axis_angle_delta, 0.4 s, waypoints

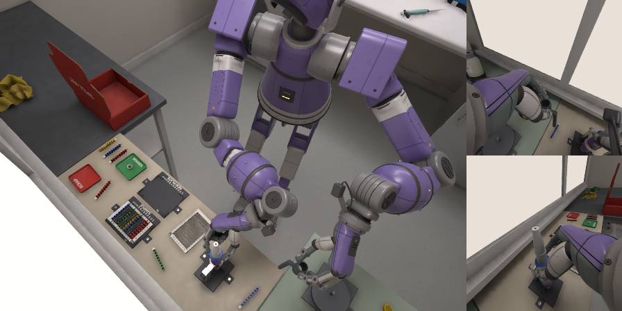R 575 25 966, 63 3 -77, 5 -100 0, 19, tips 16 23 124, 15 70 125, 6 43 74, -10 40 66. L 540 225 1078, 36 -55 -75, -84 -54 0, 20, tips 15 -29 124, 21 -65 125, 5 -65 125, -12 -60 122. Base. Camera 751 128 1737, -51 -22 -83, -45 89 4

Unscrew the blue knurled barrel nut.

right position: 0.0 -0.2 -0.1; rotation: 0.00 0.01 1.00 33.2; gripper: 0.2; thumb: 0.1 1.5 -0.4; index: 0.1 -1.5 -0.4; middle: 0.0 0.0 -0.5; ring: 0.0 0.0 -0.5
left position: 0.0 -0.1 0.0; gripper: 0.5; thumb: 0.2 -1.0 -0.3; index: 0.0 0.8 -0.2; middle: 0.0 0.2 -0.1; ring: 0.0 0.0 0.0
